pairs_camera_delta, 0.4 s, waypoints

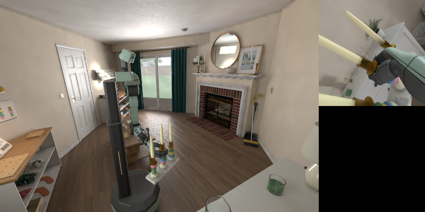R 49 327 965, 97 11 -21, -23 49 -84, 0, tips 18 52 146, 29 68 149, 8 66 147, -14 52 67. Base. Camera 853, -4 -96 -29

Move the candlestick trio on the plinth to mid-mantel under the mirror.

position x=-1 y=-4 z=+0 rotation rx=-0.1 ry=-0.3 rz=+0.8 thumb thumb_x=+3 thumb_y=+13 thumb_z=-5 index index_x=-1 index_y=-8 index_z=-3 middle middle_x=-1 middle_y=-5 middle_z=-2 ring ring_x=+0 ring_y=+0 ring_z=+0 | base forward=+13 left=+0 turn_left=+0.6
